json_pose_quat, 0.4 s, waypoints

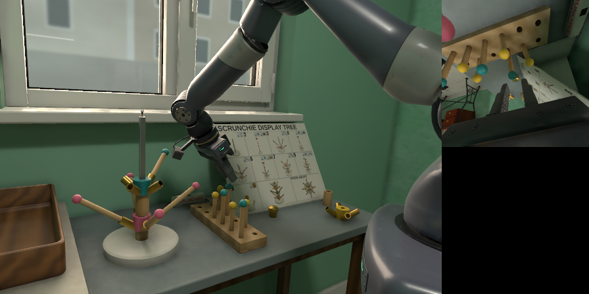R 529 -201 142, -28 -50 -82, 87 -50 0, 27. Camera 178 498 357, 47 -87 -17, -87 -48 5
{"arm": {"position": [0.529, -0.201, 0.142], "rotation": [0.151, 0.826, 0.477, -0.259], "gripper": 0.027}}

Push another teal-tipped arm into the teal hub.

{"arm": {"position": [0.528, -0.201, 0.076]}}
